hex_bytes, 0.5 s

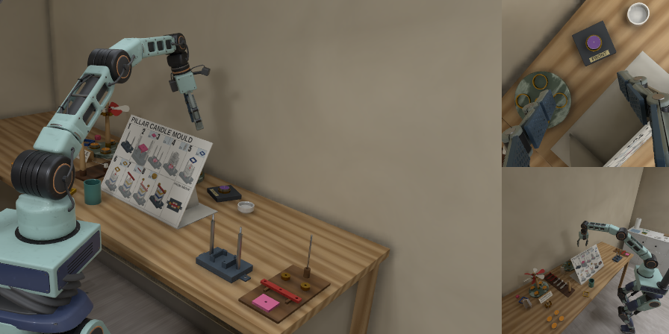R -158 510 1749, 29 95 10, 29 2 -96, 84. Base. Camera 798, 3 36 93, 100 -7 0

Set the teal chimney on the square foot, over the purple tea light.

2DA8B254C72980BAA764A800800800
